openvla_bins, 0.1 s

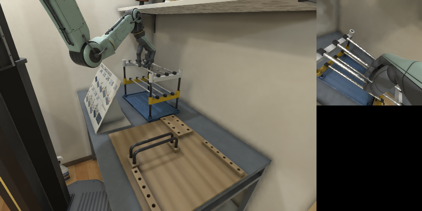R -94 -252 974, -24 91 33, 81 0 59, 18, tips 19 38 149, 30 74 150, 8 75 150, -13 48 80. Base. Camera 524, 5 -88 -46

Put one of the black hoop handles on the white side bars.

128 125 126 131 125 126 39 128 128 128 128 128 128 128 128 128 128 128 128 128 128 128
